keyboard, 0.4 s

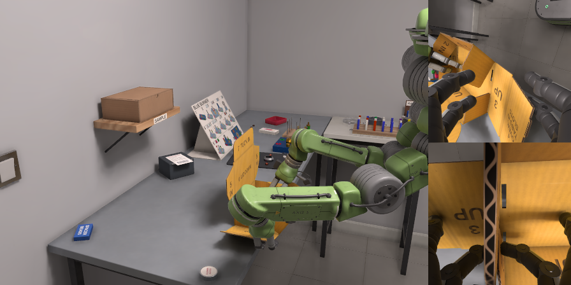R 210 644 1311, -38 91 18, -41 0 -91, 126, tips 18 -78 146, 18 79 144, -18 6 138, -18 -7 138. L 150 587 977, 31 66 68, -14 74 -66, 60, tips 18 38 147, 18 -38 147, -18 -38 147, -18 40 146. Base. Camera 1525, -1 31 95, 100 2 0

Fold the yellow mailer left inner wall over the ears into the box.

L> d23 r49 w49 k9 e3 j6
